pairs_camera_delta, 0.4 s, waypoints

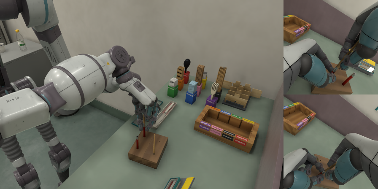R 9 88 829, 0 82 58, 81 34 -48, 2, tips 20 41 153, 25 72 155, 9 55 80. L 12 135 875, -19 90 -39, -98 -13 18, 0, tips 22 -46 153, 25 -70 154, 9 -56 79. Camera 706, 0 -81 -58

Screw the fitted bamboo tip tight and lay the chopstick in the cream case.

R: position x=+0 y=+1 z=-2 rotation rx=+0.3 ry=-37.5 rz=-26.8 grip=+3 thumb thumb_x=+1 thumb_y=-1 thumb_z=+0 index index_x=+0 index_y=+5 index_z=+0 middle middle_x=+0 middle_y=-1 middle_z=+12 | L: position x=+0 y=+0 z=-1 rotation rx=+0.1 ry=+0.0 rz=+0.0 thumb thumb_x=+2 thumb_y=-12 thumb_z=-4 index index_x=+2 index_y=+11 index_z=-4 middle middle_x=+0 middle_y=+0 middle_z=+0
